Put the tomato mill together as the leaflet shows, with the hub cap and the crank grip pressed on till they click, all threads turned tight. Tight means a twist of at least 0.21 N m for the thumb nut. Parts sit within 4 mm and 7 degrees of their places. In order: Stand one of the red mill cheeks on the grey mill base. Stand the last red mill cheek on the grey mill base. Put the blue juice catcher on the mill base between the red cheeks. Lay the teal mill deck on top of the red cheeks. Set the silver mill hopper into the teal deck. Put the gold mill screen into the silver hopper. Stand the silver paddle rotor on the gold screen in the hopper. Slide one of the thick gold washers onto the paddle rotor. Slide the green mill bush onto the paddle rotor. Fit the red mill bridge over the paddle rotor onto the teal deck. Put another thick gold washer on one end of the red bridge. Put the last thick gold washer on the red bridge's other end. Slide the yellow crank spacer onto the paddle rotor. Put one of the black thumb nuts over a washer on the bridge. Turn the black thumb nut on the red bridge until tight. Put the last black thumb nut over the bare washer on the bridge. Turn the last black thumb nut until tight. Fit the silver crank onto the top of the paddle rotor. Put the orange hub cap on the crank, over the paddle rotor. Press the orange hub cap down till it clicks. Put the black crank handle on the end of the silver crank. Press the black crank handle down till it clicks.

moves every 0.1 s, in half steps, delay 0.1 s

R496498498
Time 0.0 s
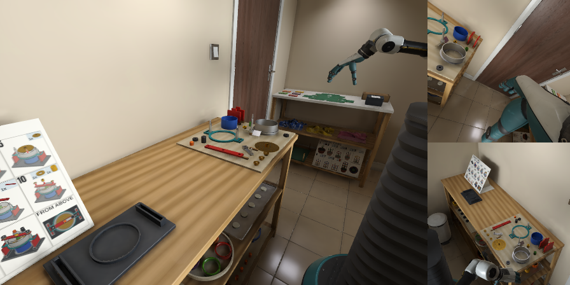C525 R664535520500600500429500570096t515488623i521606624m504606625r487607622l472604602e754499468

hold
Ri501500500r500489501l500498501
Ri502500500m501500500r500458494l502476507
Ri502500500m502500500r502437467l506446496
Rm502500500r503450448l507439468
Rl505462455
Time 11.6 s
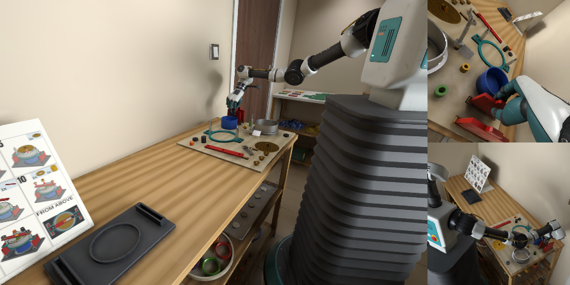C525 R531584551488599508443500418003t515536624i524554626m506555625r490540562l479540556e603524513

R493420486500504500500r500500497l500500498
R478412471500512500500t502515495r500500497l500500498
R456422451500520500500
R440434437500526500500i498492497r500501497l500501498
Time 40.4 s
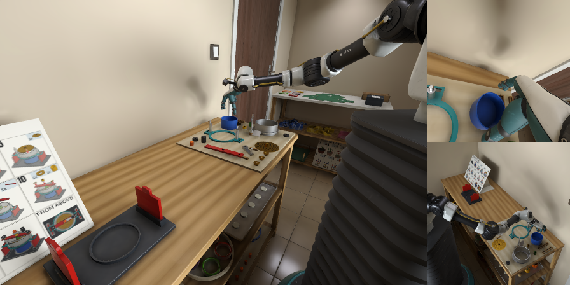C525 R522579532500600499452501588096t515488623i524605624m506606625r490540566l478539559e603520466

R507524509503504499500
hold
Rl501500500
hold
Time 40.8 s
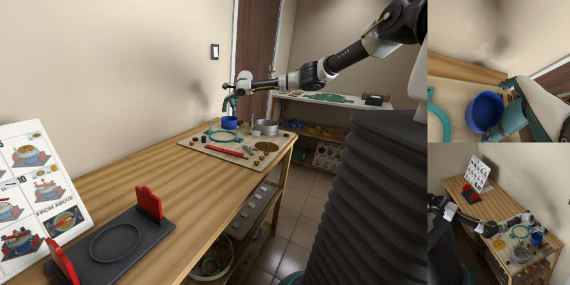C525 R523582534500600500454500589096t515488623i524605624m506606625r490540566l478539559e600523464

hold
hold
R502496496
R500496496
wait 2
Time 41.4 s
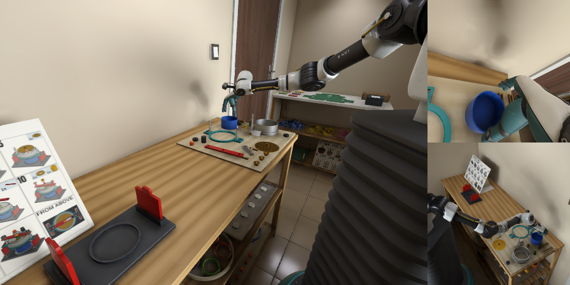C525 R523583534501600500454500589096t515488623i524605624m506606625r490540566l479539559e600523464

hold
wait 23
R504514495499502502500
R506532496
R504538495
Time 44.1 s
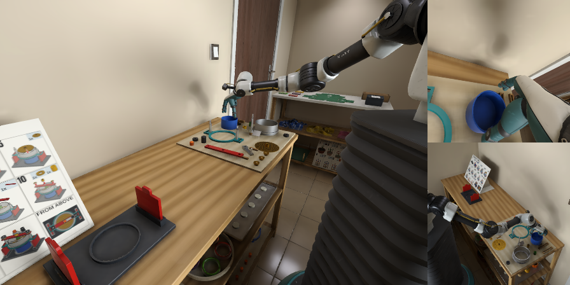C525 R523586534500600500455500589096t515488623i524605624m506606625r490540566l479539559e599525462

R502528496
R502520496
R503516497t500510501i500496501m500494500
R504510495
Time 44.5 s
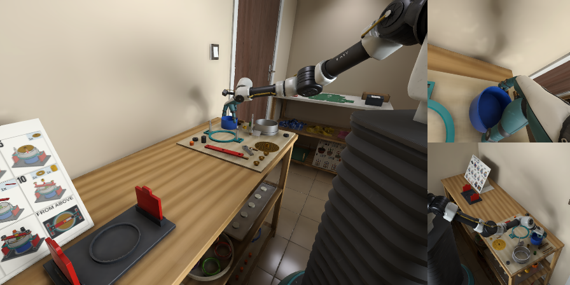C525 R523592534500600500455500589096t515490623i524604625m506605625r490540566l479539559e595528459

Rt500507501i500495501m500494500
Rt500501501i500499500m500494500
Rt500509502i500495502m500497501
R502498496t500516502i500494502m500495501r500500498l500500498
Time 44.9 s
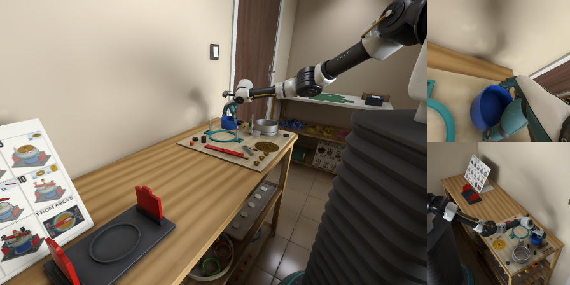C525 R523593534500600500455500589094t515493624i524603625m506600625r490540566l479539559e595528459

Rt500522502i500491503m500493501r500500497
Ri499489502l501500497
R503496497t501519501m500492500r500500497
R503480497r500500497l501501498
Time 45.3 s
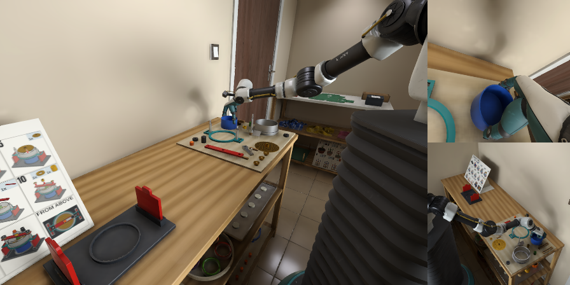C525 R523592534500600500455500589091t515496624i524603625m506601625r490540563l479539556e595528459

R502458496m500491500r500500497l500500498
R495428491500498500500
R486412477500494500500t500516502m500490501r500500497l500500498
R468416453500486500500
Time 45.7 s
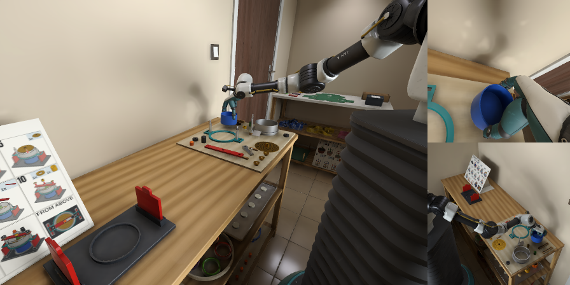C525 R522581532500600500453500588091t515496624i524603625m506602625r491540559l479539554e601522465

R452432434498478499500
R442444423498474499500t501518501r499501498l500501498
R437448418500474500500
R439452419500474500500
